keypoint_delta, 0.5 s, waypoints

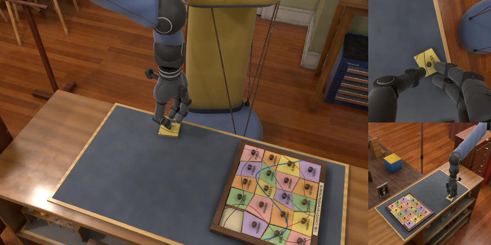R -38 780 729, 0 100 0, 63 0 77, 13, tips 0 -18 177, 15 17 178, -15 17 178. Base. Camera 1646, 0 74 68, 100 0 0

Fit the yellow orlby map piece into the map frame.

R498527498503501502498501495t500502500i500497500m500498500 B500500500
